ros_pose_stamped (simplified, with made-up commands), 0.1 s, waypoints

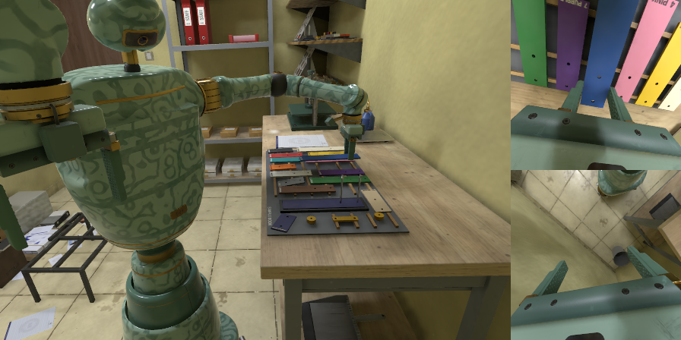R 386 -334 283, 0 0 -100, 0 100 0, 110. L 443 581 65, 0 0 -100, -54 84 0, 44. Base. Camera 753 -461 463, -53 75 -40, 82 56 -5
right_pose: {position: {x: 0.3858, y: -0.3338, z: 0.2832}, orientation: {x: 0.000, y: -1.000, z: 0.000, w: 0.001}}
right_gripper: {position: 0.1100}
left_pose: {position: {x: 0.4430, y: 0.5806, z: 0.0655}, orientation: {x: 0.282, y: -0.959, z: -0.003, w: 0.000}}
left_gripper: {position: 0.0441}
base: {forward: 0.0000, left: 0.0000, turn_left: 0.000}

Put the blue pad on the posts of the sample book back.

right_pose: {position: {x: 0.3857, y: -0.3344, z: 0.2834}, orientation: {x: 0.000, y: -1.000, z: 0.000, w: 0.000}}
left_pose: {position: {x: 0.4464, y: 0.5711, z: 0.0883}, orientation: {x: 0.282, y: -0.959, z: -0.005, w: 0.003}}
left_gripper: {position: 0.0350}
base: {forward: -0.0004, left: -0.0001, turn_left: 0.000}
